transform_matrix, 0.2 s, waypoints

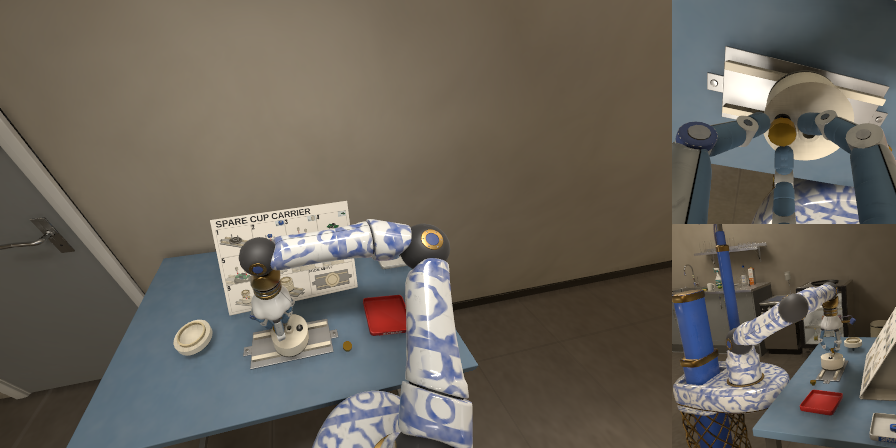R 376 239 98, 1 0 -100, -23 -97 0, 28, tips 0 -22 146, 19 11 146, -19 11 146. Base. Camera 26 139 678, 79 -11 -60, -14 -99 0
matrix: 0.973 -0.230 0.006 0.376 -0.230 -0.973 0.004 0.239 0.005 -0.005 -1.000 0.098; gripper: 0.028; thumb: 0.000 -0.022 0.146; index: 0.019 0.011 0.146; middle: -0.019 0.011 0.146
base: 0.000 0.000 0.000

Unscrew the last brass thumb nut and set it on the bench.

matrix: 0.721 -0.693 0.003 0.377 -0.693 -0.721 0.003 0.239 0.000 -0.004 -1.000 0.097; gripper: 0.033; thumb: 0.000 -0.025 0.147; index: 0.022 0.012 0.146; middle: -0.022 0.013 0.147
